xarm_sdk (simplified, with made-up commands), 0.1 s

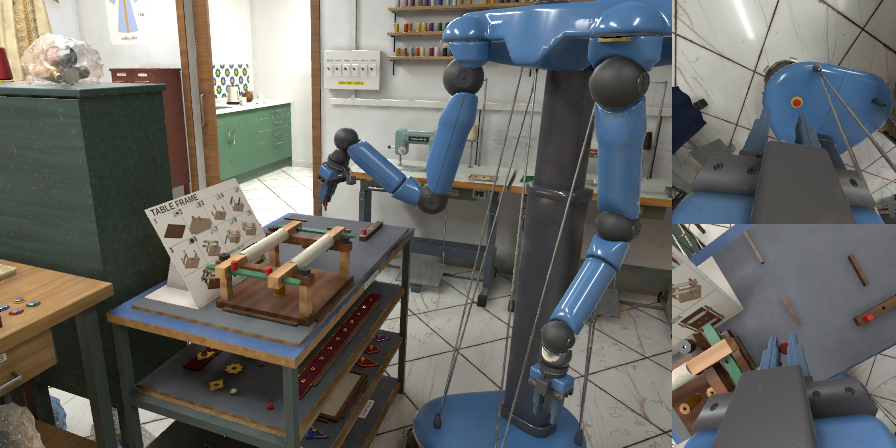R 317 -562 999, 7 -42 -90, -99 -15 0, 14. L 175 213 567, 0 0 -100, 0 -100 0, 38. Base. Camera 1280 782 1436, -57 -76 -30, -80 60 0
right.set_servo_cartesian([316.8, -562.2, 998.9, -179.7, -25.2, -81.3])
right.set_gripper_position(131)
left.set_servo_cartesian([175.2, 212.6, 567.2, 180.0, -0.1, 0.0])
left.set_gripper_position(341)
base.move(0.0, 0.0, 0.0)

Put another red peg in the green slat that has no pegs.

right.set_servo_cartesian([373.2, -544.1, 1012.4, -178.7, -27.1, -71.8])
right.set_gripper_position(0)
left.set_servo_cartesian([175.0, 212.6, 567.2, 180.0, -0.1, 0.0])
base.move(0.1, 0.1, 0.0)
